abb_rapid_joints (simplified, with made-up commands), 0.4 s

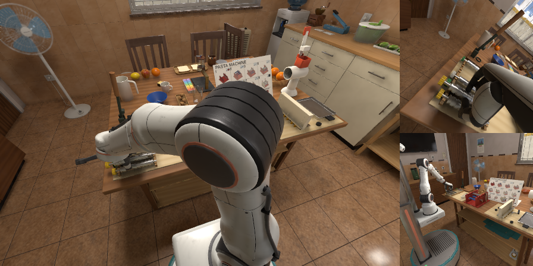R joints -41 9 121 -60 34 73, 526 309 49, 1 2 -100, 100 1 1, 8, tips 24 46 154, 25 86 157, 9 64 89, -14 61 79, -31 59 72. Torso joints 367. Base. Head -18 46. Camera 18 133 675, 66 -21 -72, -30 -95 0
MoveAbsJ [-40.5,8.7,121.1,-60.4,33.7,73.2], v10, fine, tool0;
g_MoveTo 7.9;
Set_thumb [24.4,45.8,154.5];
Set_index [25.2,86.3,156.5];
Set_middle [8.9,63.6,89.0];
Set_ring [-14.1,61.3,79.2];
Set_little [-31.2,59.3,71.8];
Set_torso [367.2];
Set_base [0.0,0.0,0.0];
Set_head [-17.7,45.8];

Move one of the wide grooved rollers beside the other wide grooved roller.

MoveAbsJ [-40.6,10.1,121.9,-63.5,32.2,77.5], v40, fine, tool0;
g_MoveTo 0.0;
Set_thumb [25.5,56.5,149.9];
Set_index [27.2,75.2,151.3];
Set_middle [8.9,63.6,88.9];
Set_ring [-14.3,61.7,78.9];
Set_little [-30.6,59.3,71.8];
Set_base [-0.1,0.0,0.0];
Set_head [-17.6,45.9];
